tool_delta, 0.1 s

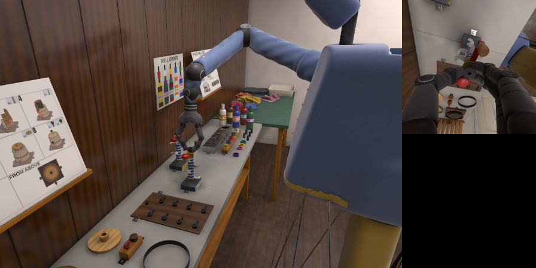R -60 516 1156, -3 98 -20, 99 0 -16, 22, tips 0 -24 177, 15 18 178, -15 23 178. Base. Camera 736, 0 36 93, 100 1 0

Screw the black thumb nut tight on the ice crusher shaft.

R496500501502500508482t500519493i500489495m500486496 B500500500
